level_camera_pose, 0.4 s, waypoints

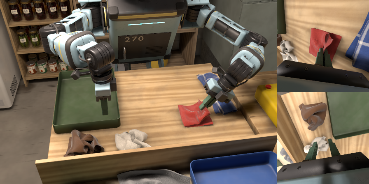R -126 667 760, -1 100 0, -13 0 99, 36. L 253 786 889, -54 84 -4, 84 54 8, 3. Base. Camera 832, -1 62 78, 100 1 0
R469667440499600500487500599036 L563697472446584496584554508003 B500500500

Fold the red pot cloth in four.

L566699473446584496584554507000
